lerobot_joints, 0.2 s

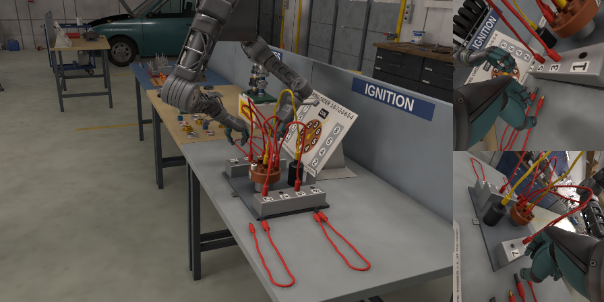R joints -38 19 -99 82 -86 -71 74, -223 49 933, 19 -7 -98, 64 77 7, 29, tips 15 25 124, 21 69 125, 4 69 125, -12 69 122. L joints 26 22 -113 104 -116 61 68, -49 7 889, -15 -30 -94, 97 -24 -8, 25, tips 15 -27 124, 21 -67 125, 4 -67 125, -12 -67 121. Torso joints 604. Base. Camera 101 1534 1500, -6 -92 -39, -100 6 2
{"right_j1.pos": -38.2, "right_j2.pos": 18.6, "right_j3.pos": -98.9, "right_j4.pos": 81.9, "right_j5.pos": -86.1, "right_j6.pos": -70.6, "right_j7.pos": 74.0, "right_grip.pos": 30, "right_thumb_x.pos": 15.2, "right_thumb_y.pos": 25.1, "right_thumb_z.pos": 124.1, "right_index_x.pos": 21.3, "right_index_y.pos": 68.6, "right_index_z.pos": 125.1, "right_middle_x.pos": 3.9, "right_middle_y.pos": 68.9, "right_middle_z.pos": 124.8, "right_ring_x.pos": -12.5, "right_ring_y.pos": 68.5, "right_ring_z.pos": 121.6, "left_j1.pos": 26.4, "left_j2.pos": 22.3, "left_j3.pos": -112.8, "left_j4.pos": 103.9, "left_j5.pos": -115.9, "left_j6.pos": 61.1, "left_j7.pos": 68.4, "left_grip.pos": 26, "left_thumb_x.pos": 15.1, "left_thumb_y.pos": -26.8, "left_thumb_z.pos": 124.5, "left_index_x.pos": 21.4, "left_index_y.pos": -66.5, "left_index_z.pos": 125.1, "left_middle_x.pos": 4.1, "left_middle_y.pos": -67.0, "left_middle_z.pos": 125.3, "left_ring_x.pos": -12.2, "left_ring_y.pos": -67.4, "left_ring_z.pos": 121.2, "t1.pos": 603.8, "forward.pos": 0.0, "left.pos": 0.0, "turn_left.pos": 0.0}

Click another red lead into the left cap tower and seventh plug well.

{"right_j1.pos": -40.3, "right_j2.pos": 17.4, "right_j3.pos": -96.6, "right_j4.pos": 81.4, "right_j5.pos": -84.2, "right_j6.pos": -72.7, "right_j7.pos": 80.8, "right_grip.pos": 30, "right_thumb_x.pos": 15.1, "right_thumb_y.pos": 25.2, "right_thumb_z.pos": 124.1, "right_index_x.pos": 21.3, "right_index_y.pos": 68.6, "right_index_z.pos": 125.2, "right_middle_x.pos": 4.0, "right_middle_y.pos": 69.1, "right_middle_z.pos": 125.1, "right_ring_x.pos": -12.5, "right_ring_y.pos": 68.6, "right_ring_z.pos": 121.8, "left_j1.pos": 21.9, "left_j2.pos": 16.6, "left_j3.pos": -112.2, "left_j4.pos": 99.6, "left_j5.pos": -122.5, "left_j6.pos": 62.1, "left_j7.pos": 82.3, "left_grip.pos": 26, "left_thumb_x.pos": 15.6, "left_thumb_y.pos": -26.8, "left_thumb_z.pos": 124.5, "left_index_x.pos": 21.3, "left_index_y.pos": -67.3, "left_index_z.pos": 125.1, "left_middle_x.pos": 4.0, "left_middle_y.pos": -67.4, "left_middle_z.pos": 125.5, "left_ring_x.pos": -12.2, "left_ring_y.pos": -67.0, "left_ring_z.pos": 121.5, "t1.pos": 603.9, "forward.pos": 0.0, "left.pos": 0.0, "turn_left.pos": 0.0}
